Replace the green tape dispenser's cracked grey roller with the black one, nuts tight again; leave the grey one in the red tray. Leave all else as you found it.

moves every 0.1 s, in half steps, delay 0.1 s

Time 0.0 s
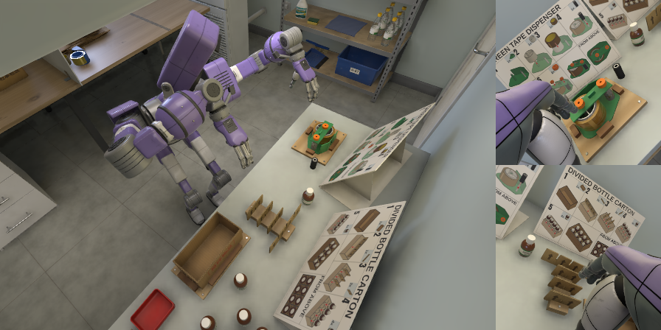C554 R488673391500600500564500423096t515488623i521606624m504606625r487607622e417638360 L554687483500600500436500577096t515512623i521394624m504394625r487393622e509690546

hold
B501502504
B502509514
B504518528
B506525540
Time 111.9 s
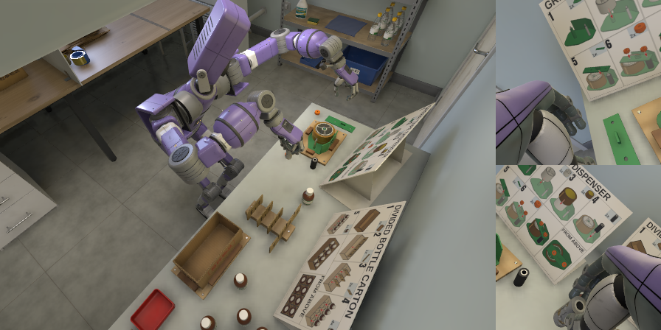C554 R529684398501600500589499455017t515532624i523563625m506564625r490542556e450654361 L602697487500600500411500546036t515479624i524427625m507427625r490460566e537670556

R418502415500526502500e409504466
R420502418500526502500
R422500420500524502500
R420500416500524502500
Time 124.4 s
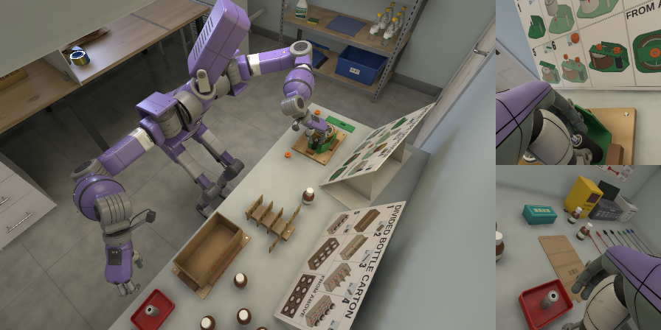C554 R419688296500600500496500400040t515520625i523574625m506574625r490540566e371673367 L568716438506600500400506498020t515470624i524435624m506434625r490458556e554662511

Lt500502500i500498500m500498500
Lt500502500i500497500m500498500
L500498500t500503500i500496500m500496500
L500484500499500506500t500504500m500497500r500501502
L504466501500498510500t500504500r500501505
L518450514500488508500t500504501i500499501r500501505e494476509
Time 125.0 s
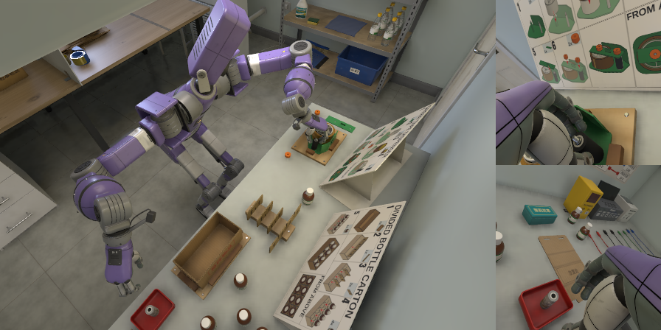C554 R419688296500600500496500400040t515520625i523574625m506574625r490540566e371673367 L568713438502600500400502497029t515474624i524430624m506430625r490459559e554661512

L535444531499476504500r500501506e493474517
L555462551500466502500e495488528
L572486562500460500500r500500503e497500528
L580500570500456500500i500499500m500499501e497504526
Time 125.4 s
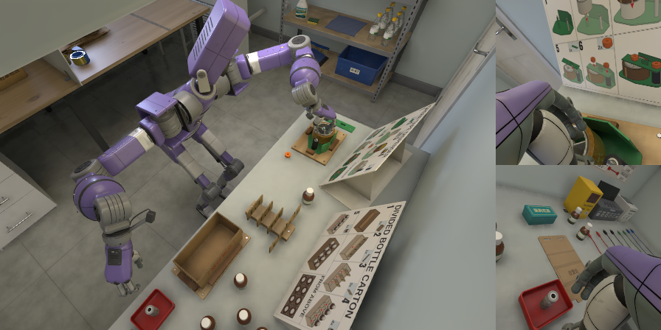C554 R419688296500600500496500400040t515520625i523574625m506574625r490540566e371673367 L578705447500600500403500476032t515477625i524430625m506430625r490460565e553658517

L580500572500454500500r500500501
L576500571500456498500
L578500572502456498500
L578502570502456498500
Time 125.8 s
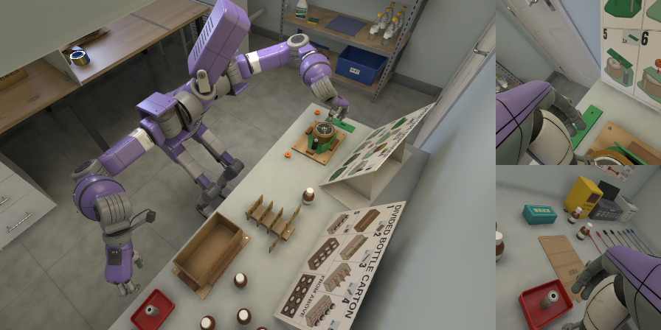C554 R419688296500600500496500400040t515520625i523574625m506574625r490540566e371673367 L595705463500600500416500445033t515477625i524429625m506429626r490460566e552660521

L575500565500458500500e500502502
L564500557500464500500e501498494
L549498544500474498500
L528500524502484498500
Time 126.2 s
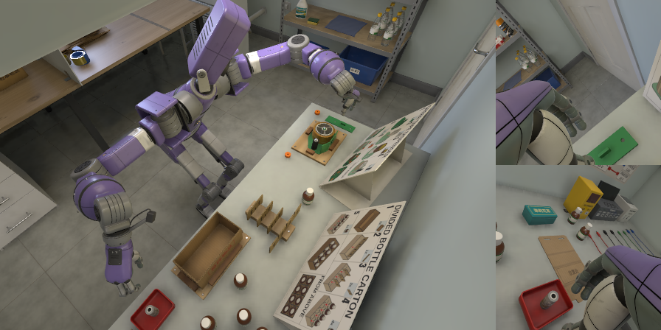C554 R419688296500600500496500400040t515520625i523574625m506574625r490540566e371673367 L608705475499600500433499426033t515477625i524429625m506429626r490460566e553660521

L509500508
L500500500500500498500
hold
L500506500t500496500i500503500m500504500
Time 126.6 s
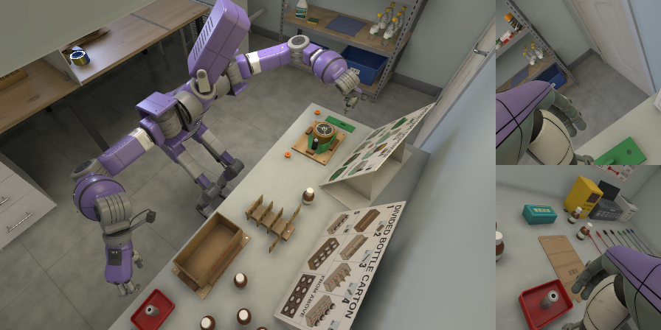C554 R419688296500600500496500400040t515520625i523574625m506574625r490540566e371673367 L609705476500600500435500424033t515477625i524429625m506429626r490460566e553660521

L498530498500498500500t500494500i500505500m500506500
L498556498500496500500i500505500m500506500
L498574498500494500500t500495500i500505500m500505500
L498578498t500498499i500501499m500502499e505526495
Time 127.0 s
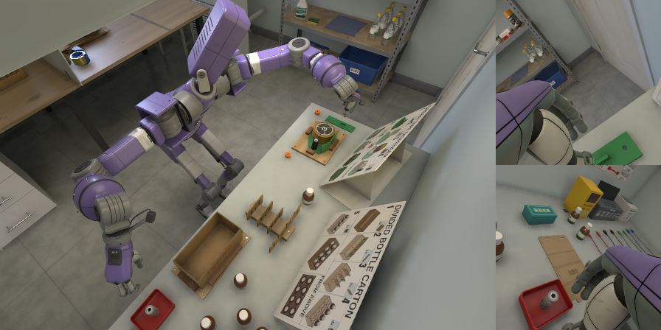C554 R419688296500600500496500400040t515520625i523574625m506574625r490540566e371673367 L609715475500600500437500422021t515471625i524434625m506435626r490460566e554665520

L498568500500498500500t500493498i500504499m500504498r500500499
L500548500t500499500i500501500m500501500r500500501
L500532500t500494499i500503500m500504499r500500499
L500520500t501490497i499505499m500506498r500500497
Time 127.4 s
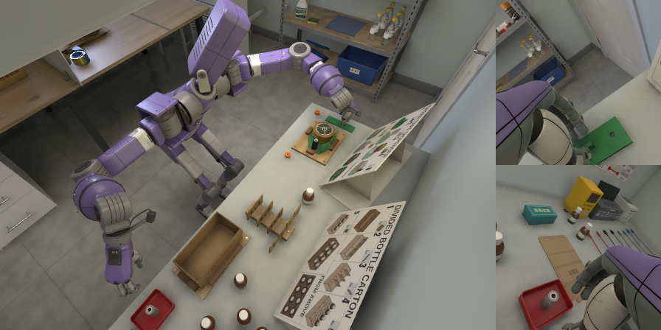C554 R419688296500600500496500400040t515520625i523574625m506574625r490540566e371673367 L609727475500600500438500422014t515467624i524437625m506438625r490460566e554669519

Lt500502501i500500501m500499501r500500501
L500502500i500499501r500500502
Lt499508502
hold
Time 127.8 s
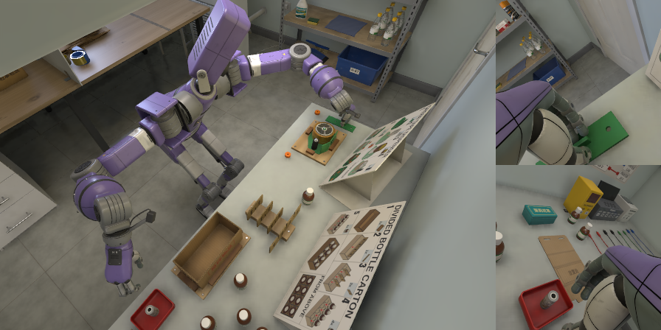C554 R419688296500600500496500400040t515520625i523574625m506574625r490540566e371673367 L609728475500600500438500422015t515468624i523438626m506438626r490460566e554669519

Lt500497500i500503500m500504500
Lt500494500i500506500m500506500
Lm500506500
Lt500495500i500506500m500506500
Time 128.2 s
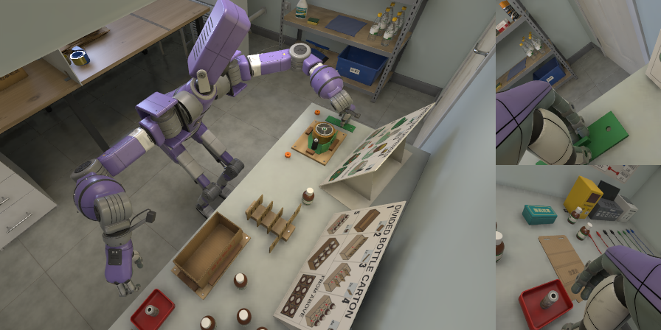C554 R419688296500600500496500400040t515520625i523574625m506574625r490540566e371673367 L609728475500600500438500422006t515464624i524443626m506443626r490460566e554669520

Lt500495500i500506500m500506500
Lt500499500m500503500
Lt501491497i499504498m500504497r500500499
Lt502483493i498506496m499507495r500500497
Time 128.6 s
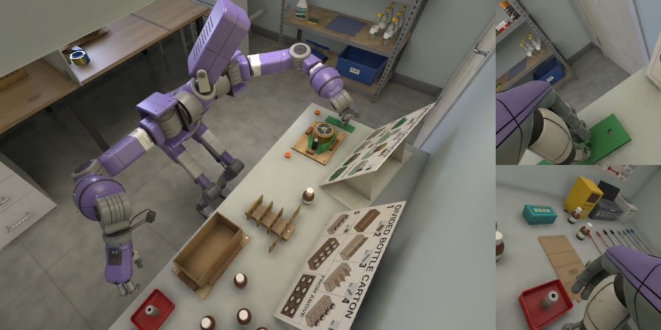C554 R419688296500600500496500400040t515520625i523574625m506574625r490540566e371673367 L609728475500600500438500422002t515464625i524446626m506446626r490460566e554669520

Lt503477490i498508495m499509494
Lt502479491i498510496r500500497
Li498511496m500510495r500500497
Li497512496r500500497
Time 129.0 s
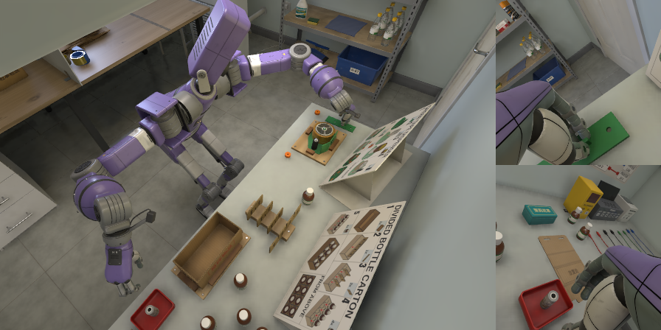C554 R419688296500600500496500400040t515520625i523574625m506574625r490540566e371673367 L609728475500600500438500422001t515461624i524445625m506446625r490460562e554669520

Lr500500497
hold
L500490500r500499497
L500478500
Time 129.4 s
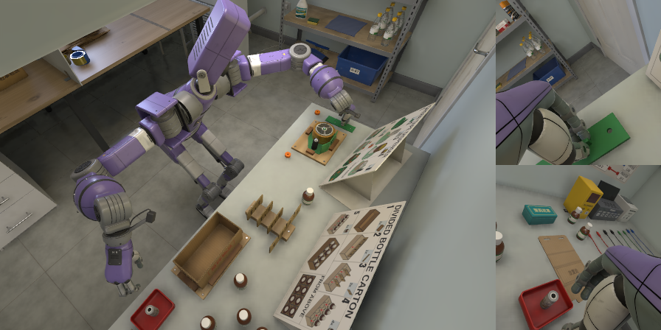C554 R419688296500600500496500400040t515520625i523574625m506574625r490540566e371673367 L609727475500600500438500422001t515461624i523446626m507446625r490459559e554669520

L500456500
L500438500r500499498
L500414500e494462497
L498400498500504500500e494458499
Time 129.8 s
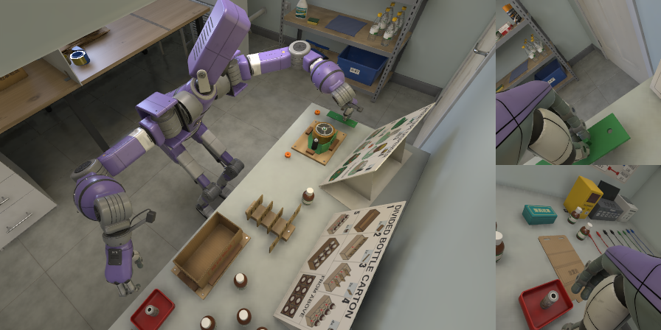C554 R419688296500600500496500400040t515520625i523574625m506574625r490540566e371673367 L609715475500600500438500422001t515461624i523446626m507446625r490458556e554664520

L483402484500534500500e488458522
L463416471500568500500
L442444454500588500500
L428468439500594500500
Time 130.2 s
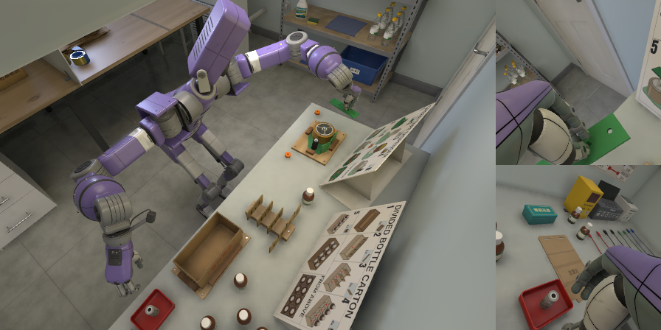C554 R419688296500600500496500400040t515520625i523574625m506574625r490540566e371673367 L602698470500600500412500452001t515461624i523446626m507446625r490458556e551658527

L420486430500596500500e486498542
L418496429500594502500
L419500432500592502500
L423502436500588502500
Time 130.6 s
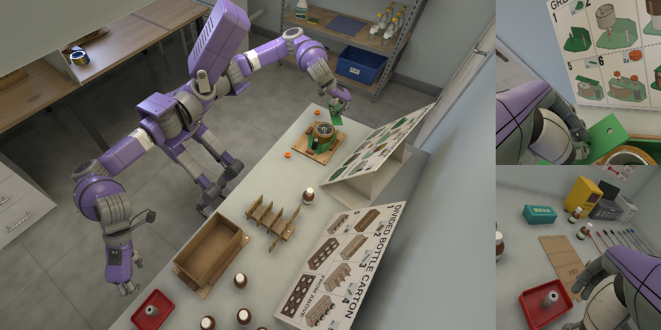C554 R419688296500600500496500400040t515520625i523574625m506574625r490540566e372673367 L585696455501600500402501519001t515461624i523446626m507446625r490458556e548659534

L433502445500576502500
L449500458498558502500e497498506
L472502476498532502500e499500504
Le500502502
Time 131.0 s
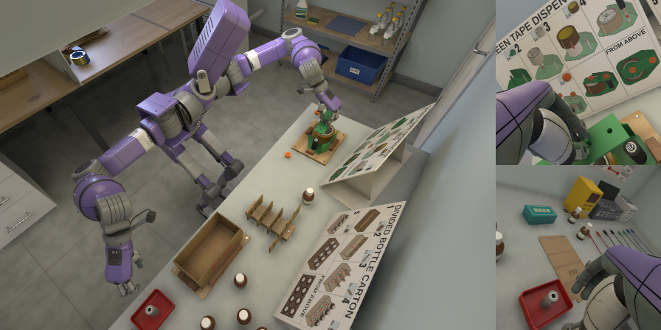C554 R419688295500600500496500400040t515520625i523574625m506574625r490540566e371673367 L575696446501600500418501558001t515461624i523446626m507446625r490458556e548659535

hold
L502500500500500502500
L500498498
hold
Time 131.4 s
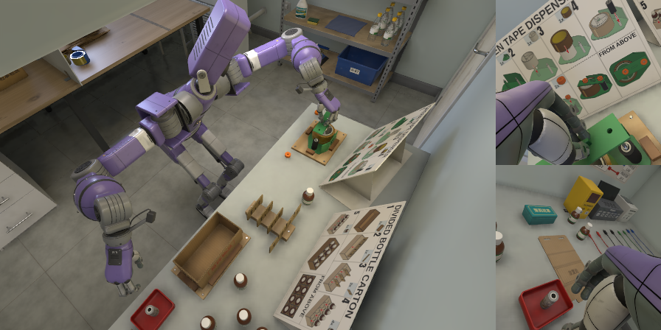C554 R419688296500600500496500400040t515520625i523574625m506574625r490540566e372673367 L575696446500600500419500559001t515461624i523446626m507446625r490458556e548659535

L500506500
L498526502496502499500
L496548501493504497500
L496554501
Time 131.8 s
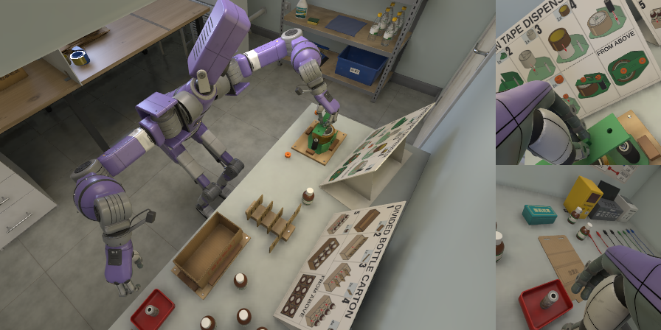C554 R419688296500600500496500400040t515520625i523574625m506574625r490540566e372673367 L574701446501600497420502560001t515461624i523446626m507446625r490458556e548662537

L500546502
L500532500
L500520500
L500514500
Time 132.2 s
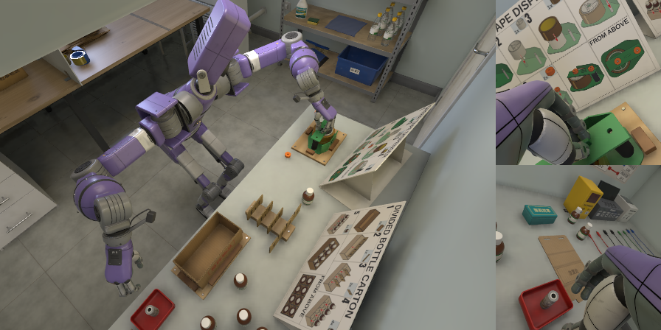C554 R419688296500600500496500400040t515520625i523574625m506574625r490540566e372673367 L574708446501600497420503560001t515461624i523446626m507446625r490458556e548665538

L500510500
L500510500
L500510500
hold
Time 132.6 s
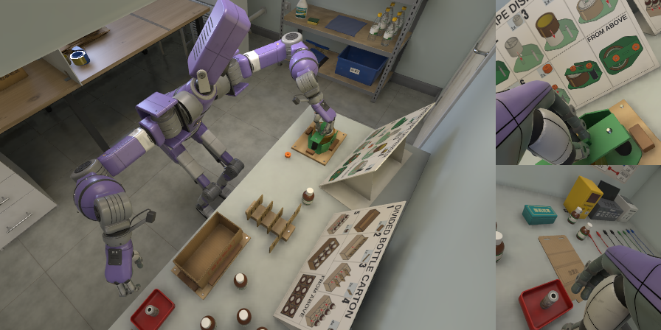C554 R419688296500600500496500400040t515520625i523574625m506574625r490540566e371673367 L574710446501600497420503560001t515461624i523446626m507446625r490458556e548666538

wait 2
L500502500t501490497i499505498m499505498
Lt500499500i500501500m500501500
L500504500t500501500i500499500m500499500
Lt500501500i500498500m500498500
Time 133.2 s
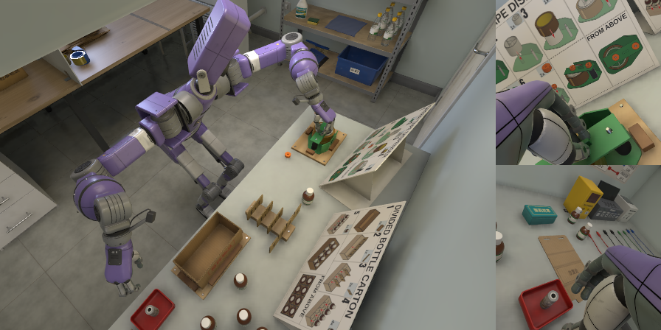C554 R419688296500600500496500400040t515520625i523574625m506574625r490540566e371673367 L574710446502600496420503560003t515463624i523445626m507445626r490458556e548666538

Lt500502500i500498500m500497500
L500500500t500503500i500497500m500497500
L500486500504500503500t500510500i500490500m500490500r500501504
L501468504507500503500t500517500i500484499m500485500r500502506e500476490
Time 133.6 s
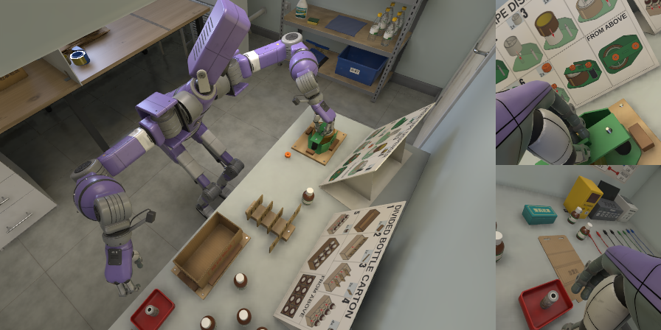C554 R419688296500600500496500400040t515520625i523574625m506574625r490540566e371673367 L574710446501600497420502560011t515467624i523440626m507440625r490458557e548666538

L506462532t500513500m500486500r500502507
L510466565t500507500m499492500r500501506
L515484592i500498500
L517498605
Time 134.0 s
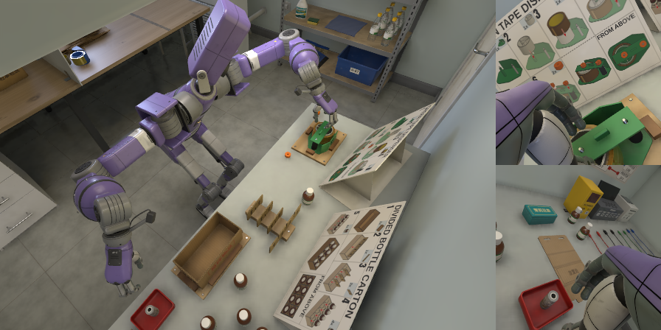C554 R419688296500600500496500400040t515520625i523574625m506574625r490540566e372673367 L576703458500600500420500560037t515479624i523427625m506427625r490460565e544666547

L518506609r500500501
L516508607
L518508609
L517506603
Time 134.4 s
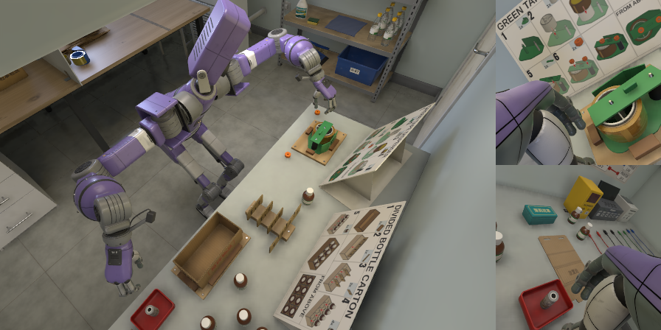C554 R419688296500600500496500400040t515520625i523574625m506574625r490540566e372674367 L579705481500600499420501560037t515480624i523427625m506427625r490460566e531674563

L515506590502502500500
L511506571
L507502540
hold
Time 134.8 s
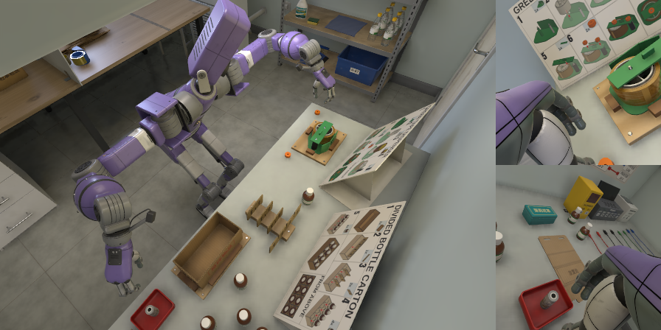C554 R419688296500600500496500400040t515520625i523574625m506574625r490540566e372674367 L581706496500600500421500561037t515480624i523427625m506427625r490460566e522678571

hold
hold
hold
L500530500
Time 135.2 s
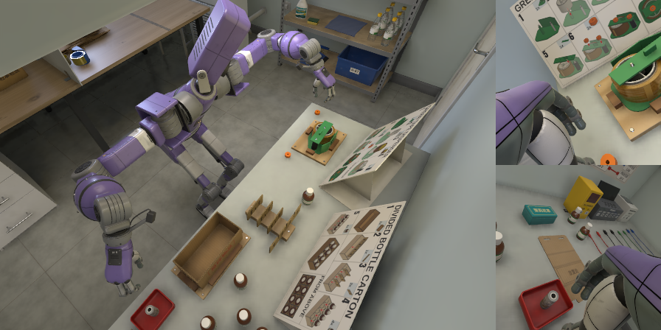C554 R419688296500600500496500400040t515520625i523574625m506574625r490540566e372674367 L582705496500600500421500561037t515480624i523427625m506427625r490460566e522678570

L500560500
L498580502
L498580502498500500500
L498568502
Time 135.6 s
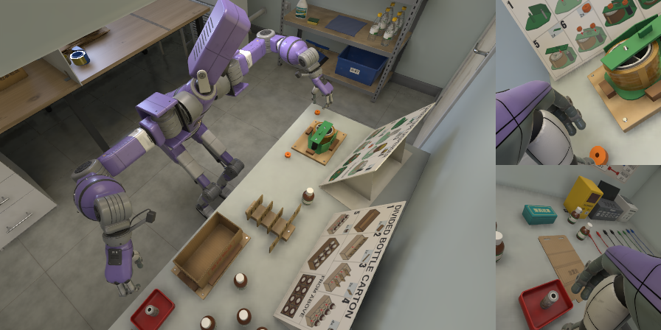C554 R419688296500600500496500400040t515520625i523574625m506574625r490540566e372674367 L581720496500600500421500561037t515480624i523428625m506427625r490460566e520679572

L500552502
L500532500
L500520500
L500510500
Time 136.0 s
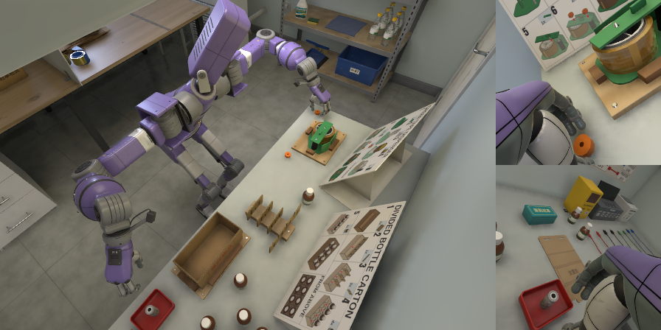C554 R419688296500600500496500400040t515520625i523574625m506574625r490540566e372673367 L581728496500600500421500561037t515480624i523428625m506427625r490460566e519679573

hold
hold
Lt500497500i500502500m500503500
Lt500492500i500507500m500508500
Lt500497500i500502500m500502500
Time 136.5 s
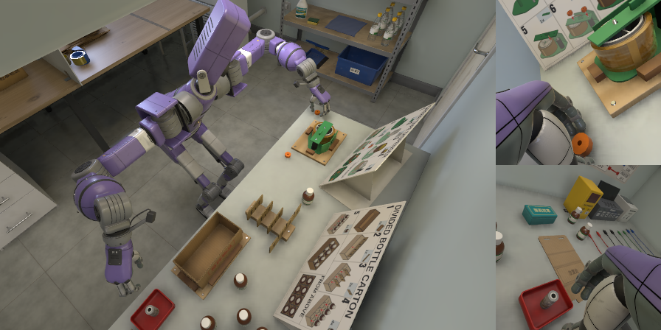C554 R419688296500600500496500400040t515520625i523574625m506574625r490540566e372673367 L581728496500600500421500561031t515477624i523430625m506430625r490460566e519679573

Lt500492499i500503500m500503499r500500499
Lt500499500m500503500r500500501
Lt500497500i500504500m500505500
Lt500498500i500504500m500504500r500500501
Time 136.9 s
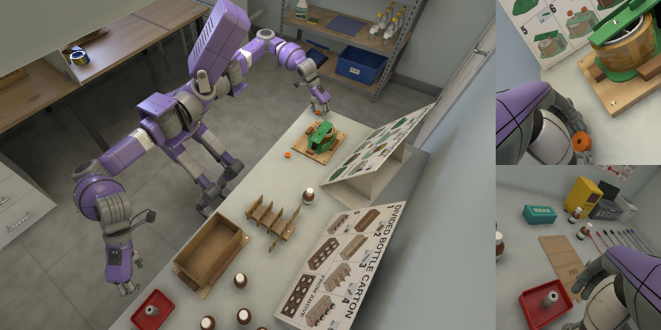C554 R419688296500600500496500400040t515520625i523574625m506574625r490540566e372673367 L581728496500600500421500561023t515472624i523433625m506434625r490460566e519679573

Lt500496500i500504500m500501500
Lt500494499i500502500m500503499r500500499
Lt501484495i499506498m500508497r500500497
Lt502475491i498511496m500513495
Lt503474490i498512496m499513494r500500497
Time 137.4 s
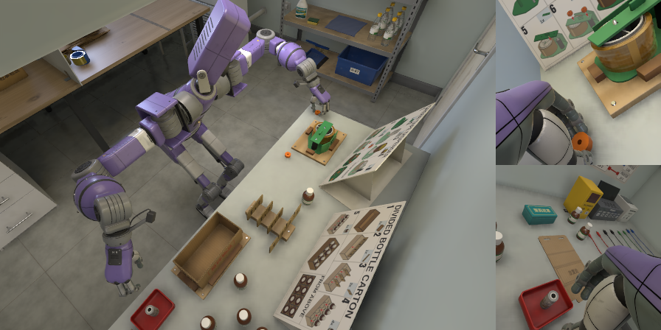C554 R419688296500600500496500400040t515520625i523574625m506574625r490540566e372674367 L581728496500600500421500561019t515470624i523435625m506436625r490460564e519679573

L500498500t502474490i498514496m499515494r500500497
L500488500r500500497
L500472500r500500497
L500446500r500500497
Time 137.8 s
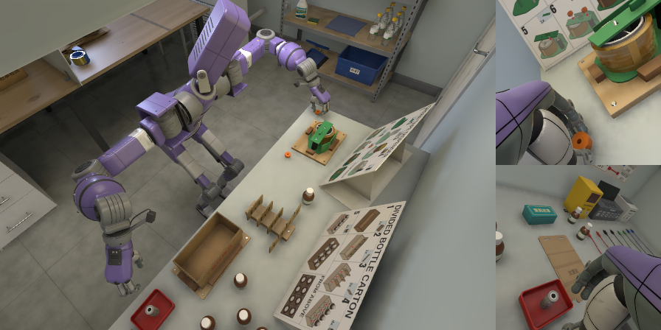C554 R419688296500600500496500400040t515520625i523574625m506574625r490540566e372674367 L581727496500600500421500561018t515469624i523436625m506437625r490460561e519678573

L500422498
L500404492502496500500m500513494r500499498
L500398480502492500500
L498422447500488502500
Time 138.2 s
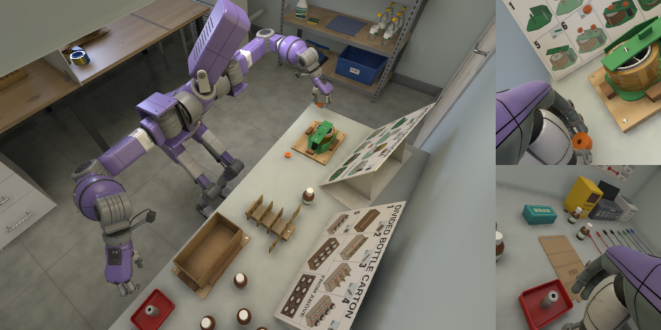C554 R419688296500600500496500400040t515520625i523574625m506574625r490540566e372673367 L581710495500600500420500559018t515469624i523436625m506437625r490459558e522676570

L498450414500486500500t502475490r500499499
L496478391500484500500e575466427
Re500494502 L495492387500482500500e572462420
L496498391500482500500r500499499e565464413
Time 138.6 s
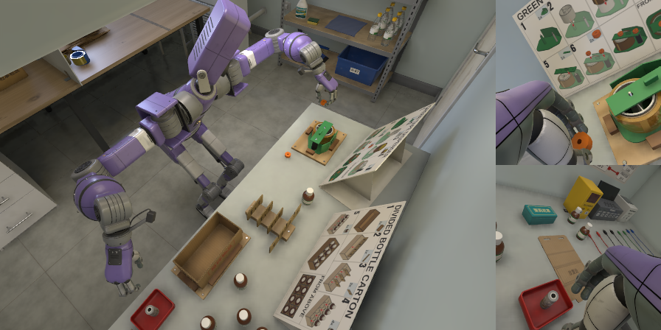C554 R419688295500600500496500400040t515520625i523574625m506574625r490540566e371673368 L581700477500600500414500550018t515469624i523436625m506437625r490458557e537670556

L497500400500484500500e555466415
L496500414500488500500e543474425
L498500435500492498500
L499502465
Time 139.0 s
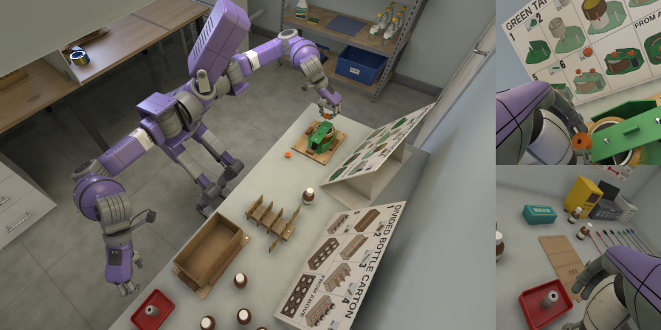C554 R419688295499600500496500400040t515520625i523574625m506574625r490540566e372673367 L580700457499600500409499541018t515469624i523436625m506437625r490457556e547664540

L498500487498498500500
hold
hold
L500520502
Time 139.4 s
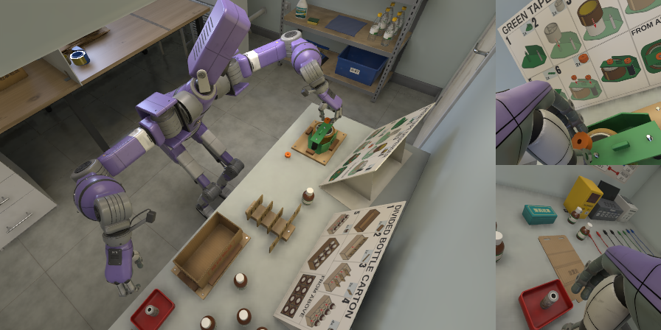C554 R419688296500600500496500400040t515520625i523574625m506574625r490540566e372673367 L580701454500600500408500540018t515469624i523436625m506437625r490457556e548664539

L499540504
L499542504
L500528502
L500518500
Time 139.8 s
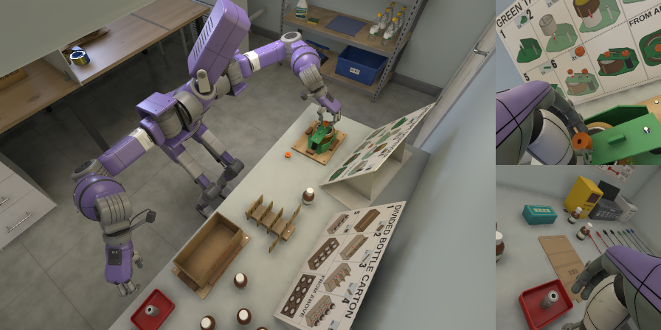C554 R419688296500600500496500400040t515520625i523574625m506574625r490540566e372673367 L580707455500600500408500540018t515469624i523436625m506437625r490457556e547667540

L500510500500504498500
L502506498500526500500
L502504498502554500500
L502504498502578500500
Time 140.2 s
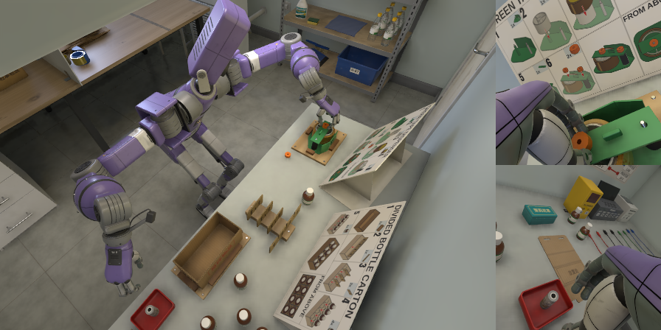C554 R419688296500600500496500400040t515520625i523574625m506574625r490540566e372673367 L580709454500600500414500551018t516470624i523437625m506437625r490457556e546668543

L502504500500594500500e487506526
L502502500498602502500
L502502500498602502500t501473490m500512495
L502504500500602500500
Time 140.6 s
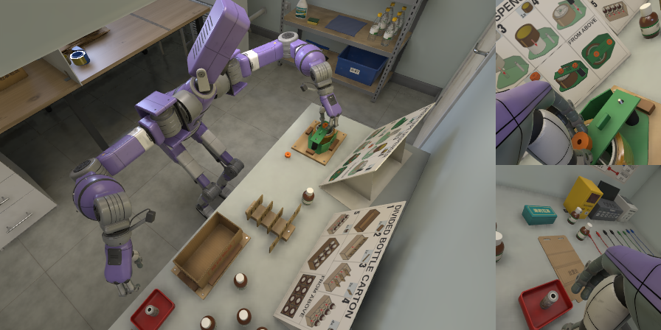C554 R419688296500600500496500400040t515520625i523574625m506574625r490540566e371672368 L580709455500600500464500593018t516470624i523437625m506437625r490457556e545670545

L502504500500608500500
L502504500500616500500e535502425
L502504500500620500500
R500500500 L502502500500622500500
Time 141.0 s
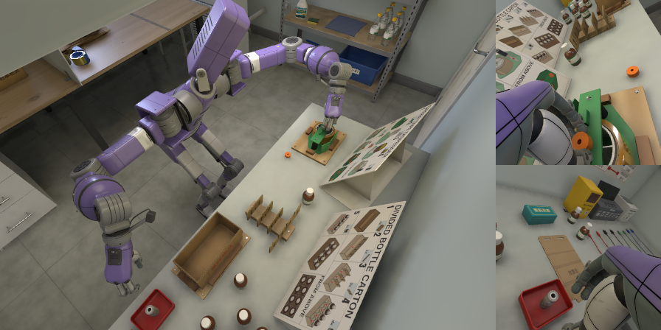C554 R419689296500600500496500400040t515520625i523574625m506574625r490540566e371673367 L580709455501600500540500592018t516469624i523436625m506437625r490457556e551671531

L502504500500620500500t500475490i498513495e527494379
L500504498502618500500
L500502498502598500500t501476491m500512495
L500504498502576500500e499480422
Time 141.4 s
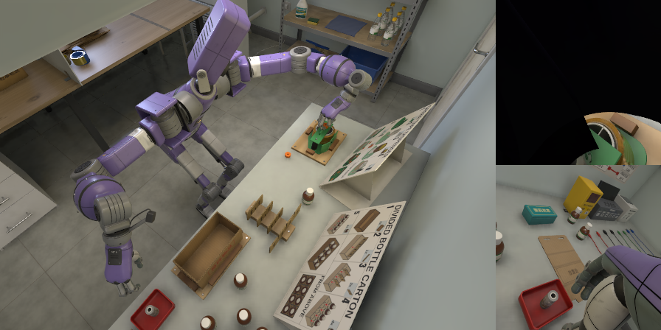C554 R419688296500600500496500400040t515520625i523574625m506574625r490540566e371673367 L580709454500600499595500532018t515469624i523436625m506437625r490457556e555670508

L500504498502566500500t501474491m499513495e490452437
Re500500500 L500502500502554498500e488444447
L500502500502532498500
L500502500500512500500
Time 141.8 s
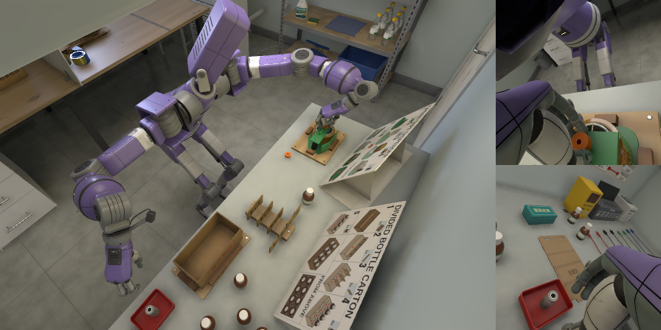C554 R419688296500600500496500400040t515520625i523574625m506574625r490540566e371673367 L580709454500600500599500490018t515470624i523437625m505437625r490457556e554661498

hold
hold
L500502500502496500500t501482494i499508497m501508497
L500502500502490500500t500496499i500502499m500502499
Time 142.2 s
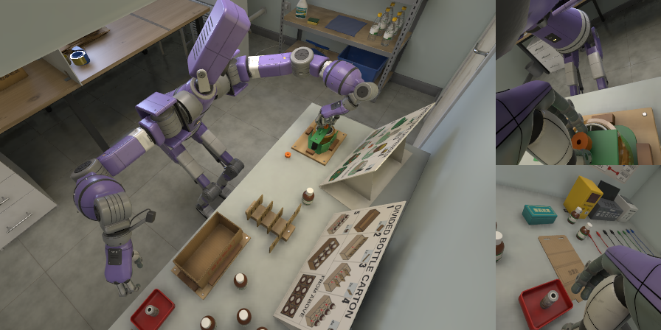C554 R419688296500600500496500400040t515520625i523574625m506574625r490540566e371673367 L580709454500600500599500488018t515470624i523437625m505437625r490457556e554661498

L500494500500478500500t500501500i500499500m500499500
Re500502500 L500484500500462500500t500501500i500499500m499499500e500488531
L500484500500430500500t500501500i500498500m500499500e501488561
L500488500500402500500t501502500i500498500m500498500e496488597
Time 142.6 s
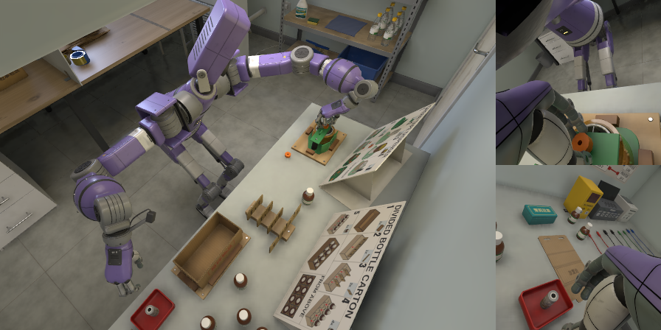C554 R419688296500600500496500400040t515520625i523574625m506574625r490540566e371674367 L580707454500600500600500509022t514472624i524434625m505435625r490457556e554660505

L500496502498386500500t501506500i500494500m500495500r500501502e491500624
L500498502498382500500i500496501m501495500r500501505
L500498500498382500500t500503500r500502506
L498498500498384500500r500502506
